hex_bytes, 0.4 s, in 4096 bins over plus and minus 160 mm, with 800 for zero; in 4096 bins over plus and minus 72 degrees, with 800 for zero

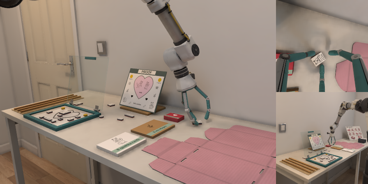R 245 375 1017, 34 94 -3, 41 -17 -90, 46, tips 0 -30 199, 26 14 200, -26 15 200. Base. Camera 394, -1 23 97, 100 4 0

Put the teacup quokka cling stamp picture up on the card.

7F9800818800800800CF480088380C7C07DC80483C7DE804800800800
